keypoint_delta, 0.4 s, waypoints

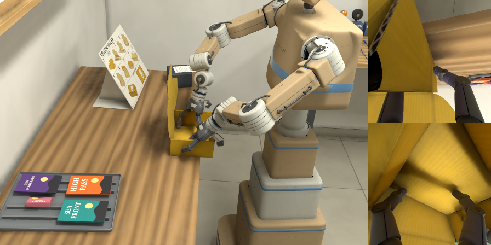R 45 1029 1758, -25 95 -20, 61 0 -80, 99, tips 0 -58 147, 0 57 146. L 35 1011 1601, -64 75 14, -21 0 -98, 18, tips 0 15 145, 0 -20 146. Base. Camera 1048, 2 49 87, 100 -3 0

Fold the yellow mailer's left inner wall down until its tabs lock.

R500512503500501506506501499t500496499i500498502 L500496499503500515496500483t500481491i500531486
